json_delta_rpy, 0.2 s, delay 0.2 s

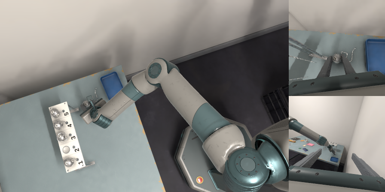R 686 -31 524, -14 95 -27, 99 14 -1, 128. L 583 632 25, 55 25 -80, 28 -95 -10, 39. Camera 232 466 1349, 20 -9 -98, -42 -91 0

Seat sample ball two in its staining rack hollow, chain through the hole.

{"left": {"position": {"x": 5.7, "y": -9.3, "z": 23.1}, "grip": 0.27}}
